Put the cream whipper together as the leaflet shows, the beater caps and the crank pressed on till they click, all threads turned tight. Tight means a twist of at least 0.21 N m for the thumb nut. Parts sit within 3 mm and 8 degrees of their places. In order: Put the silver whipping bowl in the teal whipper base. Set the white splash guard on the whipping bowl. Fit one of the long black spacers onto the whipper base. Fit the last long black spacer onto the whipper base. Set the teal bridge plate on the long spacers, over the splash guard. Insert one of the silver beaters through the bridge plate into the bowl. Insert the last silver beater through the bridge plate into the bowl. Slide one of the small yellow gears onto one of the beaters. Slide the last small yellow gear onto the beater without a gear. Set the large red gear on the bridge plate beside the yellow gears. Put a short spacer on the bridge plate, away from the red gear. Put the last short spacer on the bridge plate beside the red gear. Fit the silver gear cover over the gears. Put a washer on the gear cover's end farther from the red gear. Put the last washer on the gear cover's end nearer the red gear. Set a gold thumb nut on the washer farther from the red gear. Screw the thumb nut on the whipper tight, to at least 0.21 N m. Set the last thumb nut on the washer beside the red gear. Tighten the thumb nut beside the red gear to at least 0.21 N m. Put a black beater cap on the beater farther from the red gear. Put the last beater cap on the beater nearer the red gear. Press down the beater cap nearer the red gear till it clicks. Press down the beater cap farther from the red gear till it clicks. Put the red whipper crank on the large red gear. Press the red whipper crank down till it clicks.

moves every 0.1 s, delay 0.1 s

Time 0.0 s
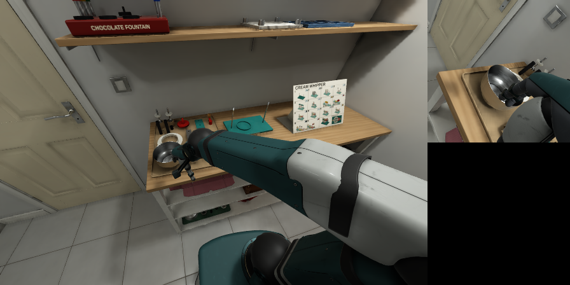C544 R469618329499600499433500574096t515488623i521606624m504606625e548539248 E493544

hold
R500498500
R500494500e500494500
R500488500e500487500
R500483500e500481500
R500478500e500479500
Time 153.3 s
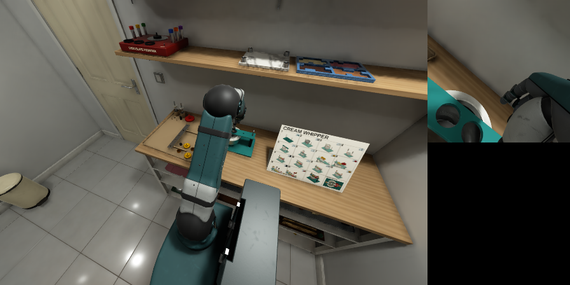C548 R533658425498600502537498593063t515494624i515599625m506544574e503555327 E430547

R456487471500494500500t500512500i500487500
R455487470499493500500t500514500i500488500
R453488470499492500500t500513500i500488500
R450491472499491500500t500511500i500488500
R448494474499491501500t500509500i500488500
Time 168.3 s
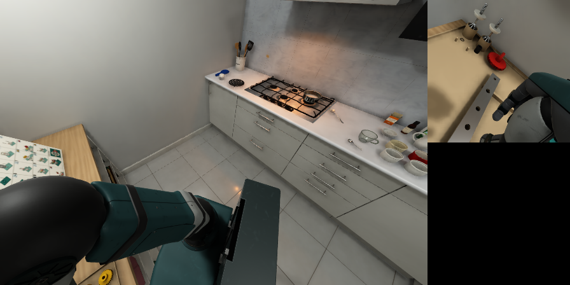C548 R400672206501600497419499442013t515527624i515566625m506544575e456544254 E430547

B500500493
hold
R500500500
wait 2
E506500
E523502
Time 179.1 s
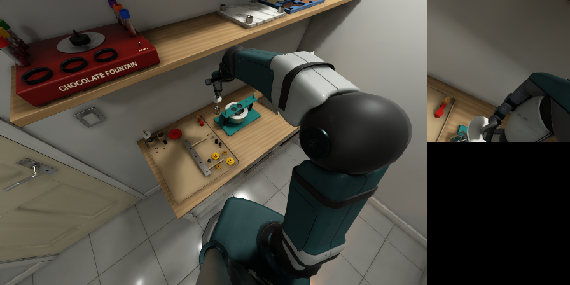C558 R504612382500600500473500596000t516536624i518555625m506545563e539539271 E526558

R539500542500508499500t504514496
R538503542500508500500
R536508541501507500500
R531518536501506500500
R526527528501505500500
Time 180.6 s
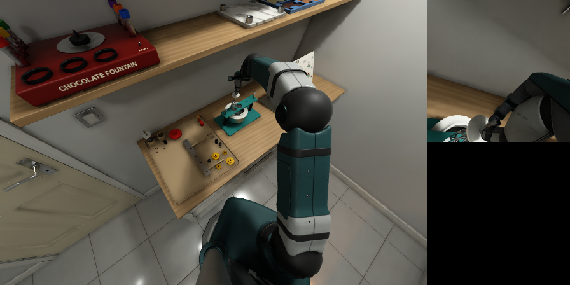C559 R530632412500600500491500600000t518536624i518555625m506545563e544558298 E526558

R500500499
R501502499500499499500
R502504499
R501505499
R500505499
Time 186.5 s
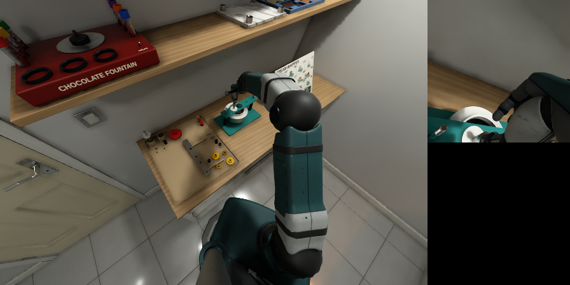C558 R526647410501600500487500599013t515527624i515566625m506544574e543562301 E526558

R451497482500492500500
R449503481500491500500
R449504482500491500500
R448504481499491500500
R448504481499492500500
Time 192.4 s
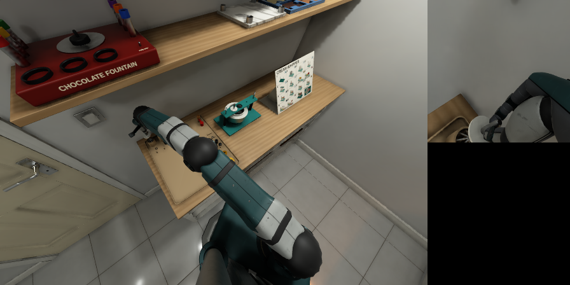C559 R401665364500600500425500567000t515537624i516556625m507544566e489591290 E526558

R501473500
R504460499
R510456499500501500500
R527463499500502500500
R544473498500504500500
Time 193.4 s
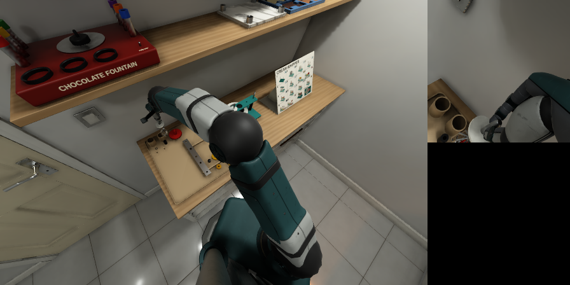C559 R431638362499600501433499574000t515537624i516556625m507544563e508558282 E526558

R556482499500507499500
R556483502500508499500
R556484504499508499500
R556484507499509499500
R555485510500509500500
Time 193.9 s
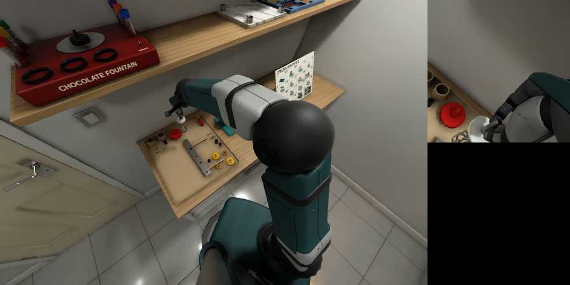C559 R460628362500600500444500583000t515537624i516556625m507544563e524544273 E526558

R556486514500510500500
R556488518499511499500
R555490522499511499500
R553491526500511499500
R551492530500510499500
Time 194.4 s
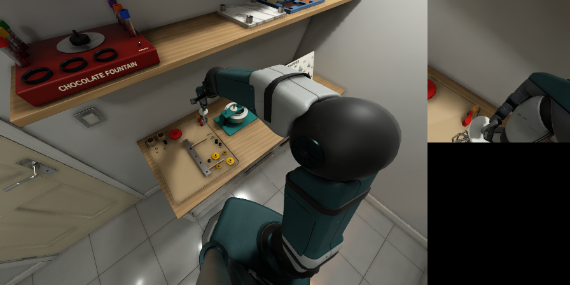C559 R488622371500600500461500592000t515537624i516556625m507544563e535539269 E526558

R550494533500510499500
R548496537500510500500
R546498539500510500500
R544499541501509500500
R542500541501508500500
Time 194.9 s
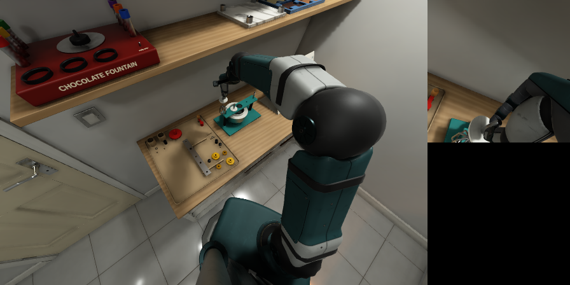C559 R512620389500600499479501598000t515537624i516556625m507544563e540542277 E526558

R541500542501508500500
R540500542500507500500
R538503540500506500500
R535508536501506500500
R528516528501505500500
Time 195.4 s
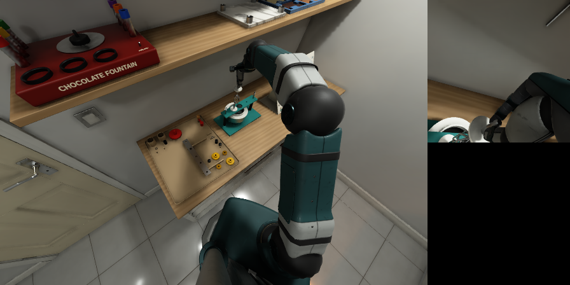C559 R532620411500600499492501600000t515537624i516556625m507544563e545554294 E526558

R520523519501503500500
R510525511
R504522504
R502513501
hold
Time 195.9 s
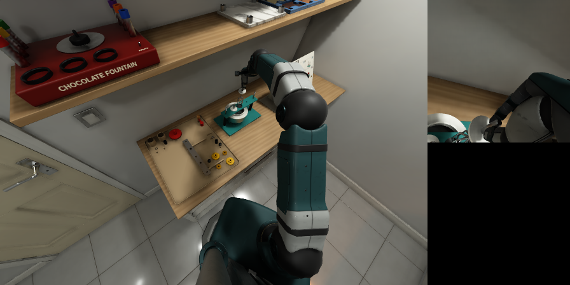C559 R539632418500600500496500600000t515537624i516556625m507544563e547563302 E526558

hold
hold
hold
R500500499502501501500
R501502498503503502500
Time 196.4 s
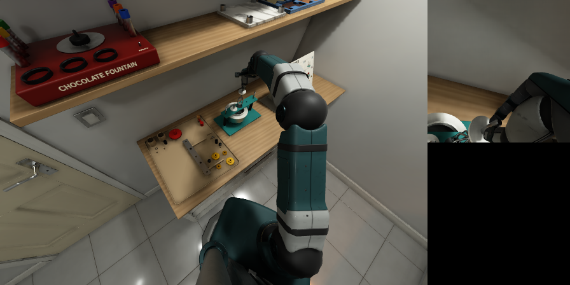C559 R540632418500600500497500600000t515537624i516556625m507544563e547563303 E526558

R501503498t503515495m500501499
R501505499
R500506500
R500506500
R500505500
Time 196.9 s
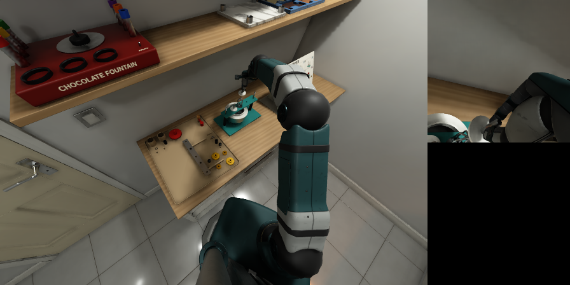C559 R540635418498600503499497600000t516537624i516556625m507545562e548562302 E526558

R500505500
R500506500
R500506499
R500505499
R500504500
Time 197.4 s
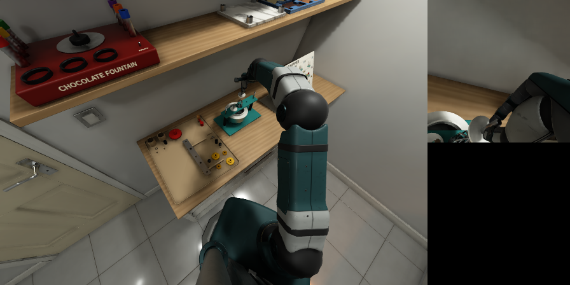C559 R540638418498600503499497600000t516537624i516556625m507545562e548563302 E526558

R500503500
hold
hold
hold
R500506500
R500514500
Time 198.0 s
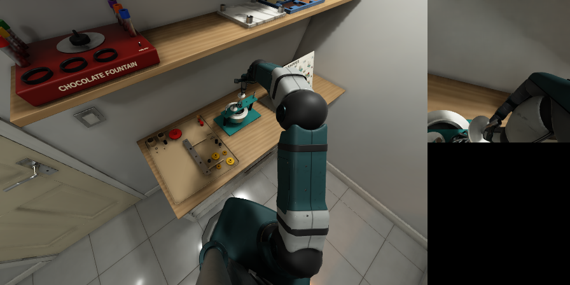C559 R540639418498600503499497600000t516537624i516556625m507545562e548563303 E526558

R500519500
R500521500
R501522500
R501522500
R500520500
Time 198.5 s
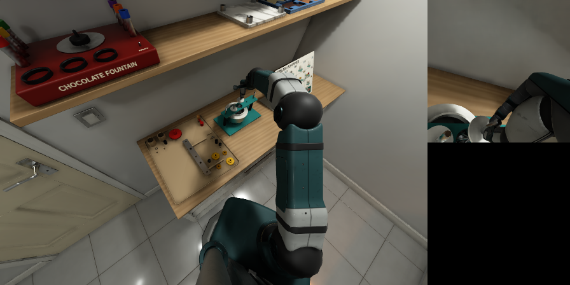C559 R540649418498600503499497600000t516537624i516556625m507545562e548566305 E526558

R500515500
R500508499
R500503499
hold
hold
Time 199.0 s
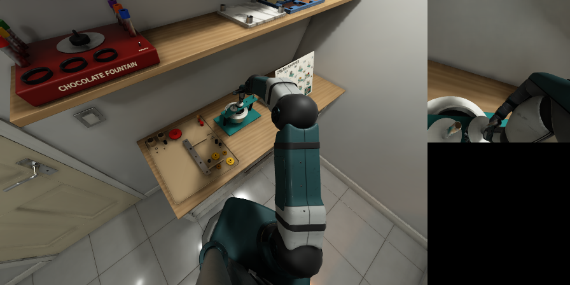C559 R540655418498600503499497600000t516537624i516556625m507545562e547568307 E526558

hold
hold
R500501500
R500503500
R500504500
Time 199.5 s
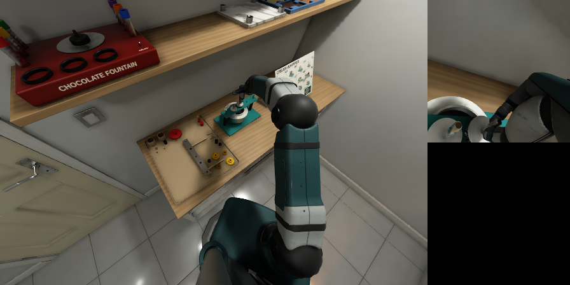C559 R540656418498600503499497600000t516537624i516556625m507545562e547569307 E526558

R500504500
R500504500
R500504500
R501504500
R501505500
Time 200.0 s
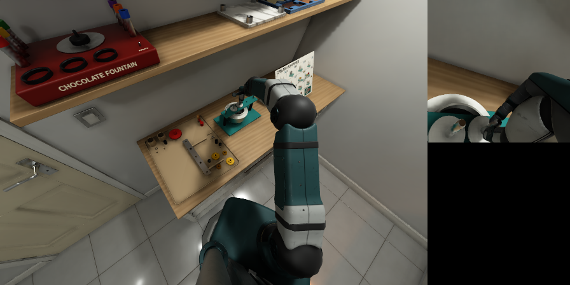C558 R540658418498600503499497600000t516537624i516556625m507545562e547570308 E526558

hold
hold
hold
Rt500508498i501493498
Rt499500500i500499500
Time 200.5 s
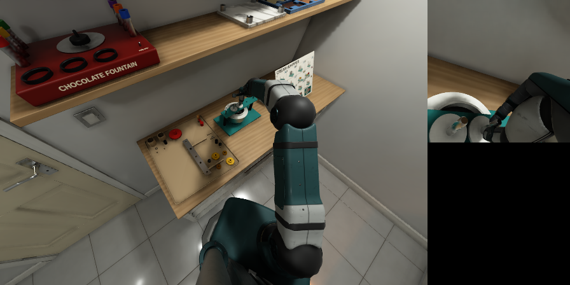C559 R540659418498600503499497600000t516537624i516556625m507545562e547570308 E526558

Rt500498500i500502500
Rt500496500i499504500
Rt500493500i499508500m500500502
Rt500493500i499507500m500497504
Rt500496500m500500506
Rm500498505
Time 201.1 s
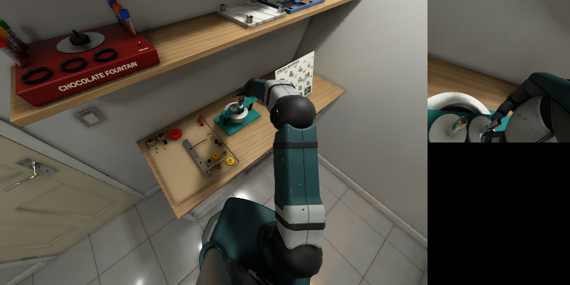C559 R540659418498600503499497600009t515530624i515564625m507544564e547570308 E526558

Rm499500506
Rm499500505
R500495500m500501505
R500487500m500500502
R500480500m500500502
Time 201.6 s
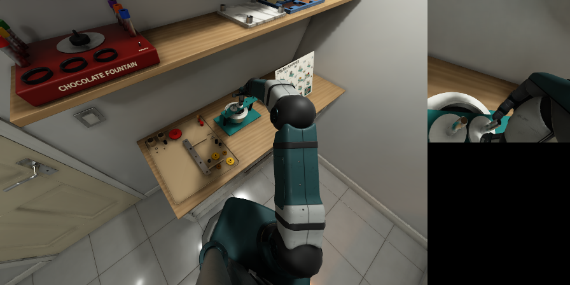C559 R540659418498600503499497600011t515528624i515566625m506543573e547570308 E526558

R500478499
R500483499
R500491500
hold
hold
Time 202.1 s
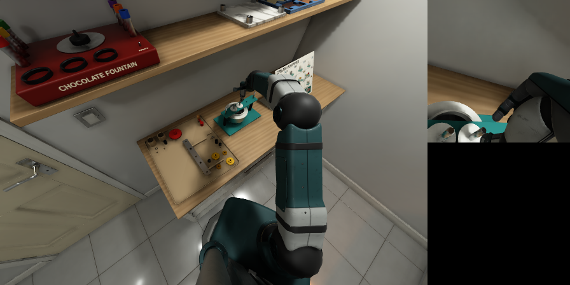C558 R540650418498600503499497600011t515528624i515566625m506543574e548566305 E526558

hold
Rt500499500i500502500
Rt500491502i500512502m499501511
Rt500476502i503525502m498512533
Rt500466499i507533499m498542547
Rt500469497i505527497m500555539
Ri506516497m502548518
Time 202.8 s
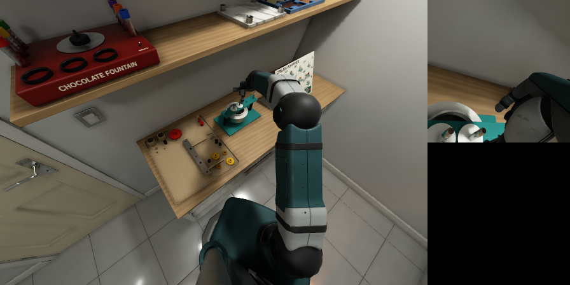C559 R540650418498600503499497600050t515507627i518590628m504555608e548566305 E526558

Rt500491498m502527502
Rm501512498
hold
R499493497t500511501i500488501m500488500
R496481492500499500500m500487500
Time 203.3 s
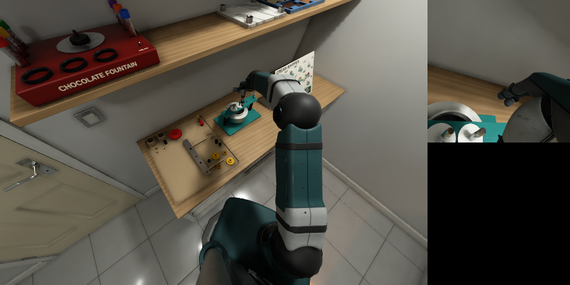C559 R540650418498600503499497600096t515488623i524606624m506606625e548566305 E526558

R490481481500498500500t500514501i500488500m500488500
R484496468500497500500t500512500i500490500m500488500
R480511460499496500500t500512500i500489500m500488500
R478518458499495500500t500512500i500489500m500488500
R479521458499495500500t500511500i500489500m500488500
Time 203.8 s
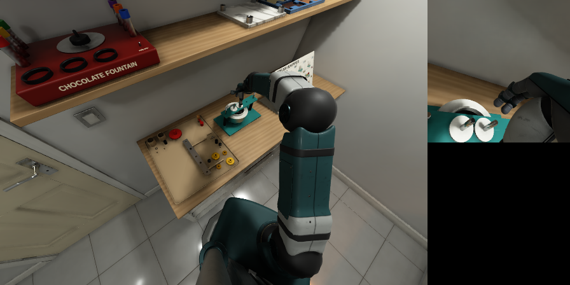C558 R534647406498600503495497600064t515507624i523586626m506585625e545556297 E526558

R479522458499495500500t500510500i500489500m501490500
R478522458499495500500t500508500i500495500m501495500
R477521458499494500500t500502500i500496500m500497500
R478521458499494500500t500499500i500499500m499500500
R478521458499494500500t500503499i500496499m500497499
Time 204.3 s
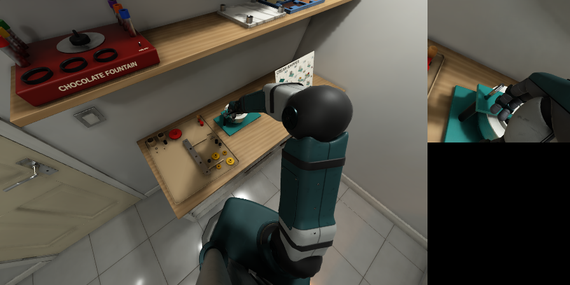C559 R523658383499600502485498599038t515520625i523573626m507573625e542549288 E526558

R478522459499494500500t500502500i500499500m500499500
R477522458499493499500t500506499i500497499m500498499
R477521458499493499500t501510498i500495499m500496499
R478520460499493500500t500499500i500501500m500501500
R479519463499493500500m500502501
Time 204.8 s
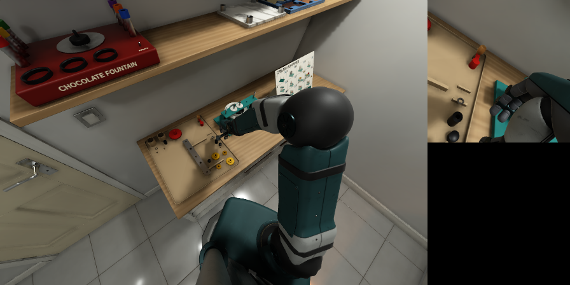C559 R511670361500600501473499596029t515525624i523569625m506570624e537546283 E526558

R481517467499494500500
R484515471499494500500t500498501
R486512476499495500500
R490508483500496500500
R495504491
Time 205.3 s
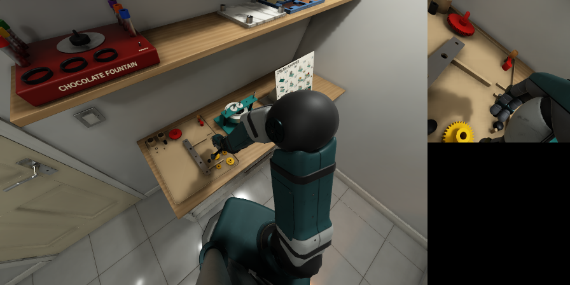C559 R503678344500600500463500593035t515522625i523572625m506572625e531547282 E526558

hold
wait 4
R499500500
hold
hold
hold
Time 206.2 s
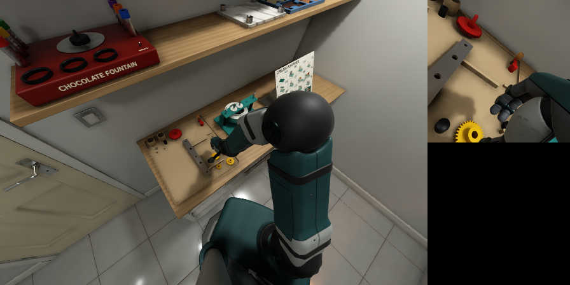C559 R501679342500600500461500592035t515522625i523572625m506572625e530547282 E526558

R500510499
R499519499499500500500
R499521500
R500519500
R501515499
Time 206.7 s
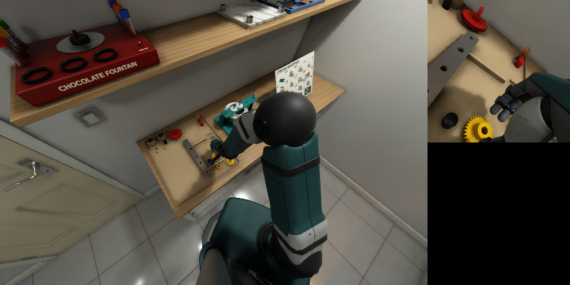C559 R501687341500600499461501592035t515522625i523572625m506572625e528551287 E526558

R500512499
R499506500
R500502500
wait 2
Rt500506500i500496500m500495500
hold
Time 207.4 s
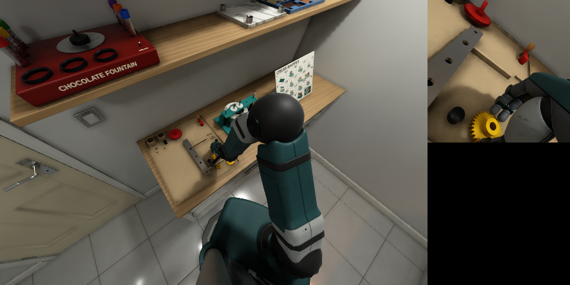C559 R501691342500600500461500592035t515522625i523572625m506572625e527555290 E526558

Rt500506500i500496500m500495500
Rt500506500i500496500m500495500
Rt500500499i500496500m500495500
Ri500496500m500495500
Rt500498500i500496500m500495500
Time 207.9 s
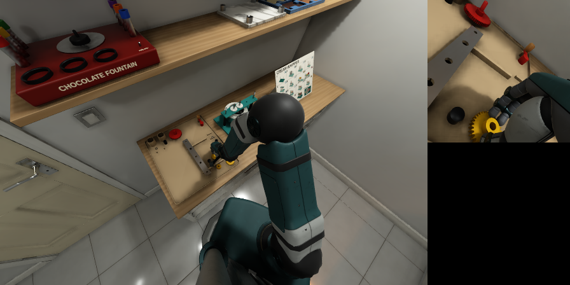C558 R501691341500600500461500592021t515529625i523565625m506564625e527555290 E526558

Rt500499500i500496500m500495500
Rt500499500i500495500m500495500
Ri500495500m500501500
Ri500495500
Rt500501500i500499500m500499500
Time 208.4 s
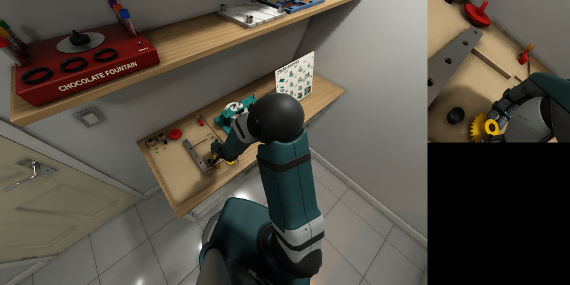C559 R501691342500600500461500592018t515526624i524559625m506558626e527555290 E526558

Rt501510498i499497498m500494498
Rt502518495i499494497m500490496
Rt502522493i498491496m499490495
R500500500t501514497i499493498m499494498
hold
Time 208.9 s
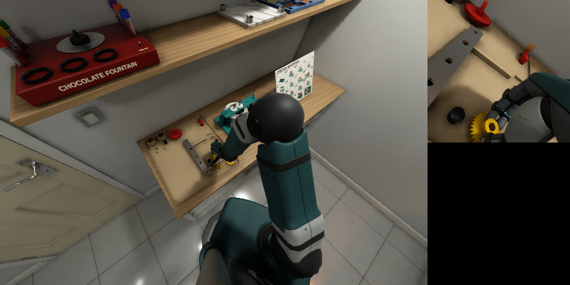C559 R501691341500600500461500592013t515529624i524558625m506556625e527555290 E526558

Rt501512497m500495498
hold
hold
R500488501
R501474503
